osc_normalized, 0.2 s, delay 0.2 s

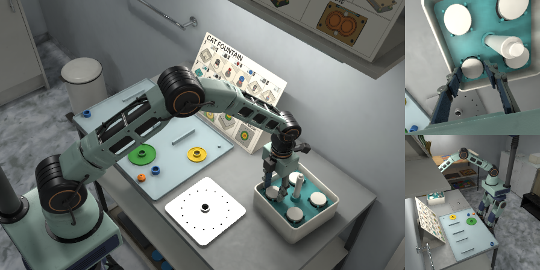R 584 -226 95, 0 0 -100, -14 -99 0, 55. Base. Camera -137 -694 1205, 46 52 -72, 74 -67 -1

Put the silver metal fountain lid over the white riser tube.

[-0.099, 0.079, 0.139, 0.000, -0.002, 0.014, 0.21, 0.000, 0.000, 0.000]
